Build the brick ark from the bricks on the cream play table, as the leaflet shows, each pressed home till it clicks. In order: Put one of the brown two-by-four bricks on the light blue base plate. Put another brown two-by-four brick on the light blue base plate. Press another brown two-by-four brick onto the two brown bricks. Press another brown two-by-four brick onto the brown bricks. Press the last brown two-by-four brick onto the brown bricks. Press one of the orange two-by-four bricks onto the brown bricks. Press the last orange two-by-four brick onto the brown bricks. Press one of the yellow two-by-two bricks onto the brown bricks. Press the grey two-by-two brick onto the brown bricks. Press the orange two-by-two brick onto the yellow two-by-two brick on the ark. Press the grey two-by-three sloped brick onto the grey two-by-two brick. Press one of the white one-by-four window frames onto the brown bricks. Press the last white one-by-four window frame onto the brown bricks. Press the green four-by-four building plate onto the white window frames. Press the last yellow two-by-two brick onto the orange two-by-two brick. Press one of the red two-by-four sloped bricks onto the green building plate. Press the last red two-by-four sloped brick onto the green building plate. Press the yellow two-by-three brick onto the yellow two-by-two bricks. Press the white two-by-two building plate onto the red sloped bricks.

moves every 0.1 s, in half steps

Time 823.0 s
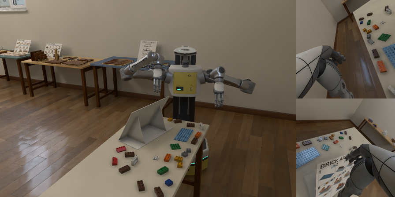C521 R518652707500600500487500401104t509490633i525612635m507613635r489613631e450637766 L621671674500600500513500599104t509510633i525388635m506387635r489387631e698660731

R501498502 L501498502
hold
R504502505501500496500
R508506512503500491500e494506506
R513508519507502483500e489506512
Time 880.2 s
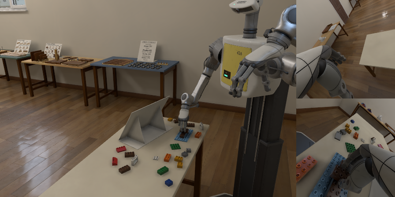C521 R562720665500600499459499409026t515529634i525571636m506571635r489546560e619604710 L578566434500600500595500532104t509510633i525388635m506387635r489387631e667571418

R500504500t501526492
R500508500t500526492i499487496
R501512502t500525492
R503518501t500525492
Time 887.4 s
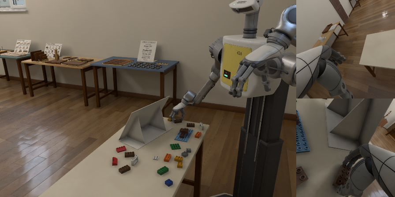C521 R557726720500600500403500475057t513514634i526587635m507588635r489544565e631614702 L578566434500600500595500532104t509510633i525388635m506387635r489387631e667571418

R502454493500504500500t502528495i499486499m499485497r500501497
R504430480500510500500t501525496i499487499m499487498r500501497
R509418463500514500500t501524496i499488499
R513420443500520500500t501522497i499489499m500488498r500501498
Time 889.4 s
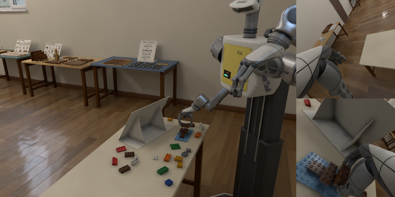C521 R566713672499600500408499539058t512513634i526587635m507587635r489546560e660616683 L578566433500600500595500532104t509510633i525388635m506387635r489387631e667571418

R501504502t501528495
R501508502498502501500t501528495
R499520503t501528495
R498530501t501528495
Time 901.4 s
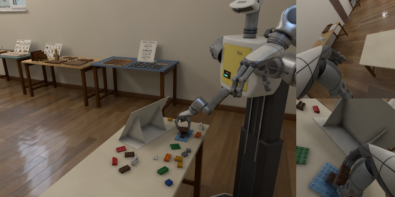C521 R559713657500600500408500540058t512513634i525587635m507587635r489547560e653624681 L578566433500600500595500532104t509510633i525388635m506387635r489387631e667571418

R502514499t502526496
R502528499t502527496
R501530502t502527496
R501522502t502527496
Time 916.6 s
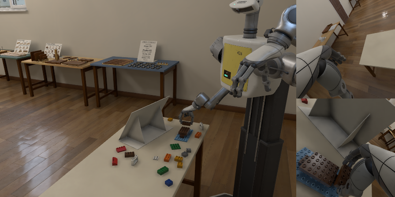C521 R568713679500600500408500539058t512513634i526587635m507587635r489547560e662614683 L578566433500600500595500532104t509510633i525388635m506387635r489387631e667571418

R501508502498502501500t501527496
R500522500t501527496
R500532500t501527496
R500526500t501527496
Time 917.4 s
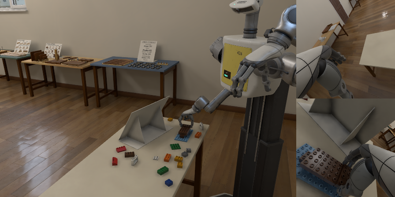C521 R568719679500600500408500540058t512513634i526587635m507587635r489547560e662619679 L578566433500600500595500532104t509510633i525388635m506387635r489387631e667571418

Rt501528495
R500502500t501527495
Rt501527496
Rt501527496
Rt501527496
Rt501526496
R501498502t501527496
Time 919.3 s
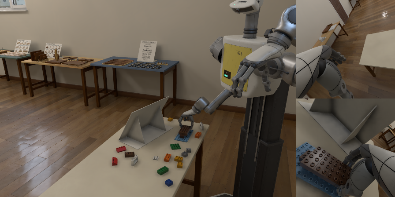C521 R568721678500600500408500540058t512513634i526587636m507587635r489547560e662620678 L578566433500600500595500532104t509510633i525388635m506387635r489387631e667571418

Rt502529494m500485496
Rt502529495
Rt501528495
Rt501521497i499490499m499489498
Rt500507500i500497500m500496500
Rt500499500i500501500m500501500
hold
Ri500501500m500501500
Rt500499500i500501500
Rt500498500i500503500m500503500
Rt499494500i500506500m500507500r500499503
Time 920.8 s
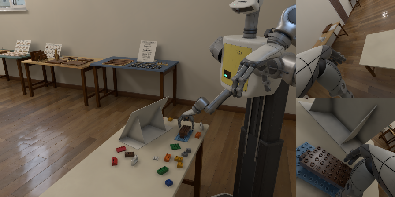C521 R568721678500600500408500540085t510500634i526602636m507602636r489543569e662620677 L578566433500600500595500532104t509510633i525388635m506387635r489387631e667571418

Rr500500503
hold
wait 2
R500496500
R496476499500498500500
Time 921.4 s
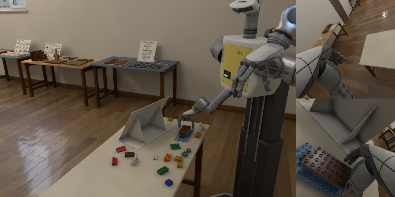C521 R568720678500600500408500540087t510499634i526602636m507603636r489543571e662620678 L578566433500600500595500532104t509510633i525388635m506387635r489387631e667571418

R490454495500496500500e496468533
R473434484500492500500e485460551
R455422473500486500500e468460563
R444424464500484500500e453466566
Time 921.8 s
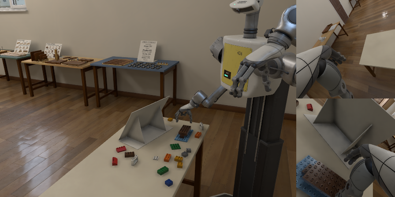C521 R561706674500600500406500533087t510499634i526602636m506603636r489543571e659613687 L578566433500600500595500532104t509510633i525388635m506387635r489387631e667571418

R435432456500482500500
R427442451500482500500
R423450447500482500500
R422460444499484498500e408512539
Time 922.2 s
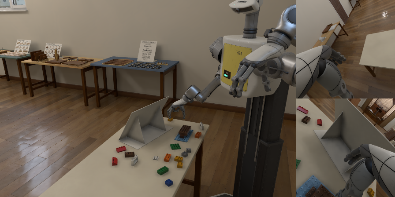C521 R546694663500600500402499520087t510499634i526602636m506603636r489543571e644611698 L578566434500600500595500532104t509510633i525388635m506387635r489387631e667571418

R420470442497484499500e400520529
R418480439498486501500e401532514
R418488437500488500500
R420496436500490500500
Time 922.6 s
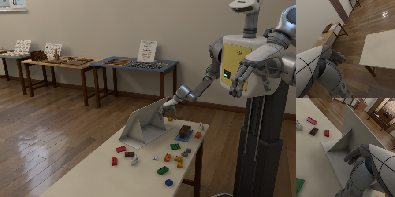C521 R528690649500600500401500511087t510499634i526602636m506603636r489543571e623618701 L578566434500600500595500532104t509510633i525388635m506387635r489387631e667571418

R420504436500490500500
R420510436498492501500e408550472
R422514435498492501500e408548465
R422518435500494500500e414548457
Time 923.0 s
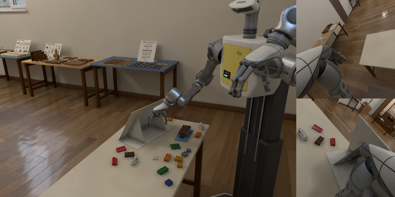C521 R511693635500600500400500505087t510499634i526602636m506603636r489543571e603629695 L578566433500600500595500532104t509510633i525388635m506387635r489387631e667571418

R423522435500494500500e418546449
R424524437498494501500e423542446
R424528437499494503500e426536442
R425530439499494503500
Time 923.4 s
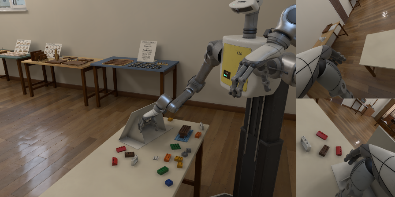C521 R494699621500600500400500501087t510499634i526602636m506603636r489543571e586638683 L578566433500600500595500532104t509510633i525388635m506387635r489387631e667571418

R425532439498494501500
R425532441500494500500
R424534443501494502500
R423538446499492503500
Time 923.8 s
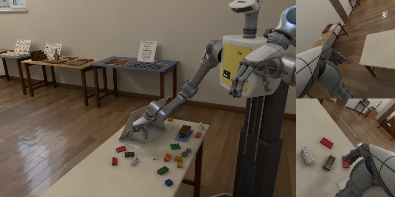C521 R478707608501600500400501496087t510499634i526602636m506603636r489543571e570643669 L578566433500600500595500532104t509510633i525388635m506387635r489387631e667571418

R426542449499490503500e433504438
R436544458499488503500e439500442
R448544469498490501500
R469542483498494501500
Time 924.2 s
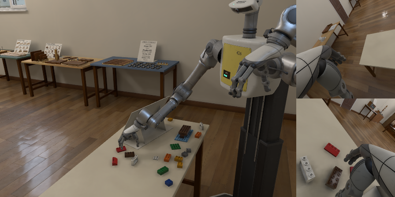C521 R464717599501600500401501488087t510499634i526602636m506603636r489543571e557643656 L578566433500600500595500532104t509510633i525388635m506387635r489387631e668571418

R485534494
R498520501499498503500
hold
R503500503
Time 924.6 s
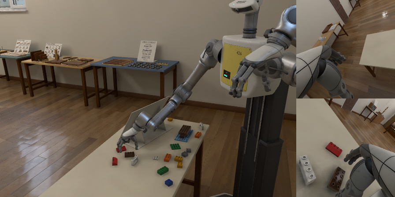C521 R463720598500600500401500487087t510499634i526602636m506603636r489543571e556644653 L578566433500600500595500532104t509510633i525388635m506387635r489387631e668571418

hold
hold
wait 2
R503498503
hold
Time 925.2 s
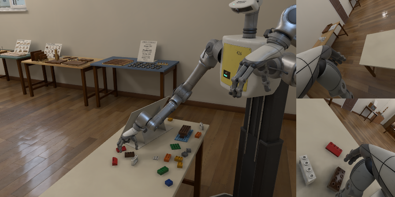C521 R463720598500600500401500487087t510499634i526602636m506603636r489543571e556644653 L578566433500600500595500532104t509510633i525388635m506387635r489387631e668571418

hold
hold
R503504501t500502500i499498500m500497500
R504510501503500501500t501506500i499494500m500494500
R504524501t501509500i500491500m500491500
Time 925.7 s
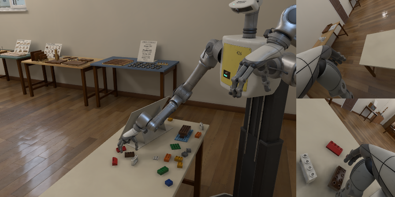C521 R464722599500600500401500487081t511502634i525599636m506600636r489543571e557645652 L578566433500600500595500532104t509510633i525388635m506387635r489387631e668571418

R503532501t502510500i500490500m500490500
R503526501t502510500i500490500m500489500
R503514501t501505500i500496500m500498500
Rt500508500i500497500m500496499r500500499
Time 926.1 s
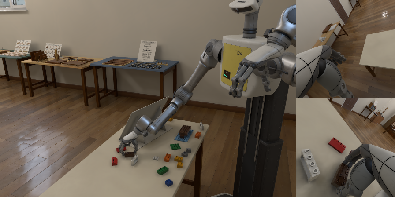C521 R464727598500600501401500487061t512512634i526589636m506590636r489543571e557646649 L578566433500600500595500532104t509510633i525388635m506387635r489387631e668571418

Rt501521498i499491499m500490498r500500497
Rt502533493i499484498m500483496
Rt502534493i499483498m500483496r500500497
Rt503536491i498480497m500480495r500500497
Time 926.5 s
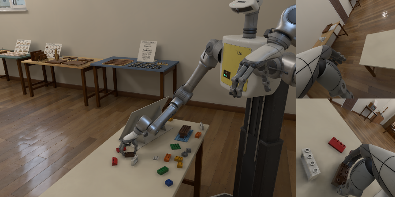C521 R464727598500600501401500487058t513515634i526588636m507589635r489543567e557646649 L578566433500600500595500532104t509510633i525388635m506387635r489387631e668571418

Rt503535491i498480497r500500497
Rt502533492i498481497m499481495r500500497
R501496502t502531494i499482498m499482496r500501497
R501476504t502529495i499484498m499484497r500501497
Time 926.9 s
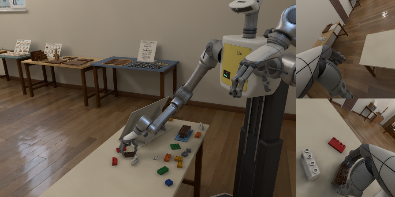C521 R464726598500600501401500487058t513514634i526588636m507588635r489544563e557646649 L578566433500600500595500532104t509510633i525388635m506387635r489387631e668571418

R504450511500502500500t502526495i499486498m499486497r500501497
R513428527500506500500t501524496i498488498m500488497r500501498e506484555
R525420542498508501500t501522497i499489499m500489498r500501499e516480568
R548434556497512499500t501521497r500502499
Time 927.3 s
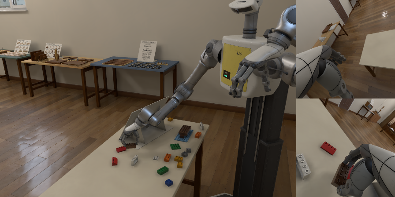C521 R468711605499600500400499492058t512513634i526587635m507588635r489546561e560643660 L578566433500600500595500532104t509510633i525388635m506387635r489387631e667571418

R570454559499514498500t501523497i499489499
R586474556501516497500t502525496i499488499m499487498
R596486548499516498500t502527495i498487498m499486497
R601496542500516500500t502528495i498486498e585504539
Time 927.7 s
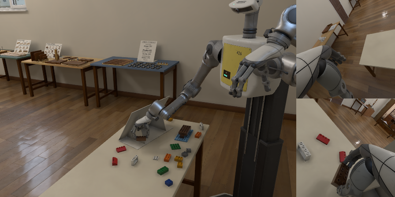C521 R486706616499600499400499503058t512513634i526587635m507588635r489547560e576643672 L578566433500600500595500532104t509510633i525388635m506387635r489387631e668571418

R601500538502516499500t502528495
R601504538501516497500t502529495m500486497
R601506536499514498500t502529495
R603506537500514500500t502529495e594492522
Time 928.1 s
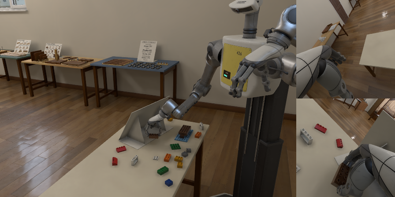C521 R507707623500600500401500514058t512513634i525587635m507587635r489547560e595644678 L578566433500600500595500532104t509510633i525388635m506387635r489387631e667571418

R604506539500516500500t502529495e595486519
R602506542500516500500t502528495e594482517
R601506542499514498500t502528495
R597504546501514497500t502528495
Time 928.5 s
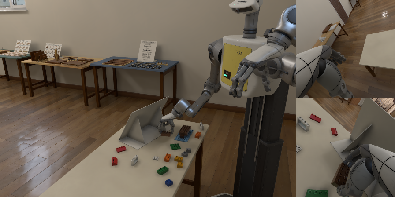C521 R528708632500600499403500525058t512513634i525587635m507587635r489547560e616639683 L578566433500600500595500532104t509510633i525388635m506387635r489387631e667571418

R595502551502514499500t502528495
R595502557500514500500t502528495e594456515
R591504558500514500500t502528495e587450515
R580510556500514500500t502528495i499487499e577456508
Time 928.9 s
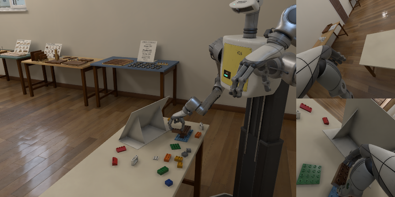C521 R545708642500600500406500534058t512513634i525587635m507587635r489547560e636631686 L578566433500600500595500532104t509510633i525388635m506387635r489387631e667571418

R566516547500512500500t502528495e564464502
R545522534t502528495
R526524521500504500500t502528495
R509516509t502528495
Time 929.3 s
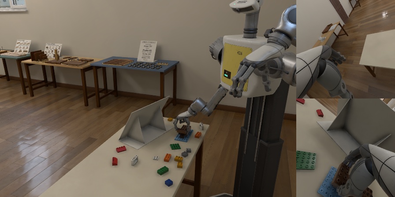C521 R556712650500600500408500539058t512513634i526587636m507587635r489547560e646626685 L578566433500600500595500532104t509510633i525388635m506387635r489387631e667571418

R503506503t502528495
Rt502528495
Rt502528495
Rt502528495
R501504502502500499500t502528495
R501508502t502527495
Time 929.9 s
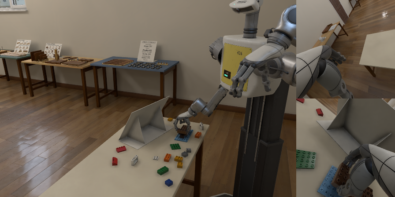C521 R556713650500600500408500540058t512513634i526587636m507588635r489547560e646626685 L578566433500600500595500532104t509510633i525388635m506387635r489387631e667571418

R501522502t502527495
R501534502t502527495
R501528502t502527495
R501514502t501527495
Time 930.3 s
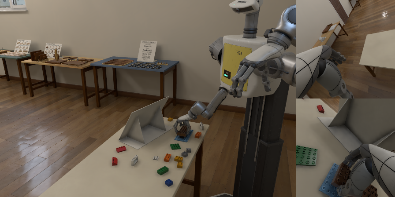C521 R556719650500600501408500539058t513513634i526587636m507588635r489547560e646628682 L578566433500600500595500532104t509510633i525388635m506387635r489387631e667571418

R501506504t501527495
R502504506t501527495
R501504504t501527495
R501504502t501527495
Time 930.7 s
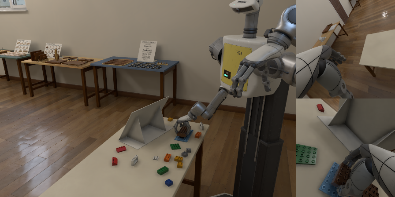C521 R556720651500600501408500540058t513513634i526587636m507588635r489547560e646629682 L578566433500600500595500532104t509510633i525388635m506387635r489387631e667571418

Rt501527495
R501502502t501527495m499487497
Rt501527495
Rt501527495
Rt501527495
R501506502t501527495
R501510502t501527495
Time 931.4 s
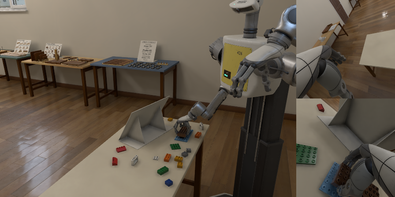C521 R556720651500600501408500539058t513513634i525587636m506587635r489547560e646629682 L578566433500600500595500532104t509510633i525388635m506387635r489387631e667571418

R501512502t501527495
R501512502t501527495
Rt501527495
Rt501527495
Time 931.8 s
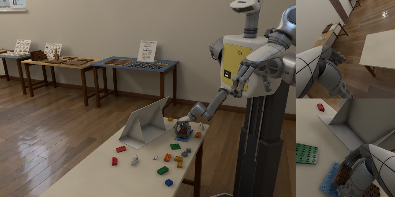C521 R556721651500600501408499539058t513513634i525587636m506587635r489547560e646629681 L579566433500600500595500532104t509510633i525388635m506387635r489387631e667571418

R501506504t501528495
R501502504t501528495e497498505
R501502502t501528495e497500503
R501502502t501528495e498500501
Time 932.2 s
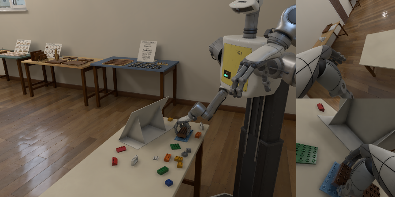C521 R556721651500600501408499539058t513513634i525587636m506587635r489547560e645629682 L578566433500600500595500532104t509510633i525388635m506387635r489387631e667571418

Rt501528495
Rt501528495
Rt500521497i500490499m500490498
Rt500507500i500497500m500496500
Rt500499500i500501500m500501500
hold
Ri500501500m500501500
Rt500499500i500501500
R501500502t500498500i500503500m500503500
Rt499494500i500506500m500507500r500499503
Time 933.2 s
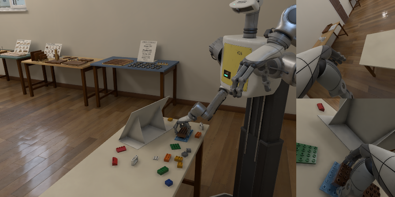C521 R556721651500600501408500540064t512510634i526590636m506590635r489547560e645629682 L578566433500600500595500532104t509510633i525388635m506387635r489387631e667571418

Rt499494500i500507500m500508500r500497506
Ri500504500m500504500r500497507
Rt500499500r500498507
hold
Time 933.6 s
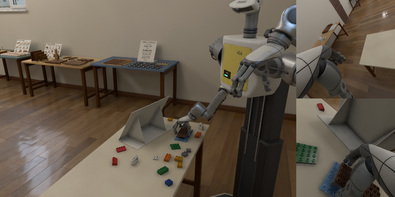C521 R556721651500600501408500540076t511505634i526597636m507597635r489543568e645629682 L578566433500600500595500532104t509510633i525388635m506387635r489387631e667571418

Rr500500503
hold
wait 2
R501496502
R504476499
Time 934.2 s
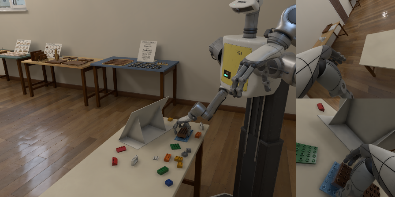C521 R556721651500600501408500540076t511505634i526597636m507597635r489543571e645629682 L578566433500600500595500532104t509510633i525388635m506387635r489387631e667571418

R514454491500502500500
R539452472500504500500e538480494
R567464454500504500500e558480477
R590484461500506500500e573474465
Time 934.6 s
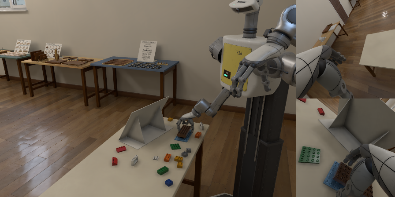C521 R564712645500600501409500541075t511505634i526597636m507597635r489543571e653625680 L578566434500600500595500532104t509510633i525388635m506387635r489387631e667571418

R601504485498508501500e577464466
R594514528498508501500e567448486
R578516563497508499500e551440506
R554522579497506499500e528450516
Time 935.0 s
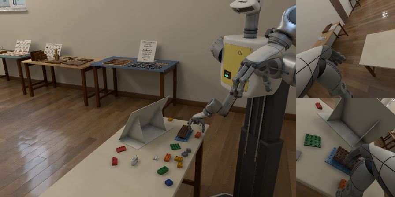C521 R583713649500600500412500547075t511505634i526597636m507597635r489543571e667615677 L579566433500600500595500532104t509510633i525388635m506387635r489387631e667571418

R533528575500504500500e511470515
R517532551500504500500
R508532525
R501520508
